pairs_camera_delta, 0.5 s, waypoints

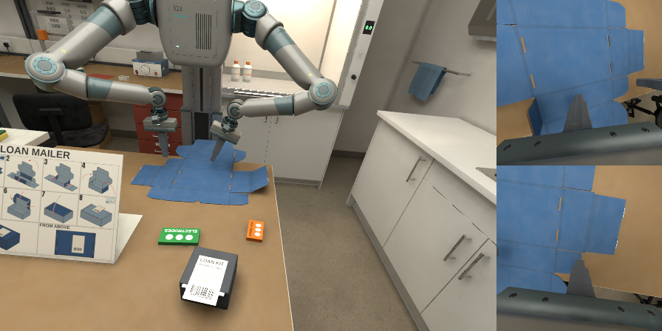R -379 -54 1083, -4 85 52, -100 -4 -2, 0. L -163 -35 1093, -45 76 47, -89 -39 -23, 0. Base. Camera 1388, 9 -85 -52

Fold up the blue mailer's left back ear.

R: position x=-21 y=+0 z=+0 rotation rx=+0.1 ry=-1.4 rz=+2.2 | L: position x=-1 y=+1 z=+0 rotation rx=-0.2 ry=-0.4 rz=+0.6 grip=+1 | base forward=+0 left=+0 turn_left=+0.0
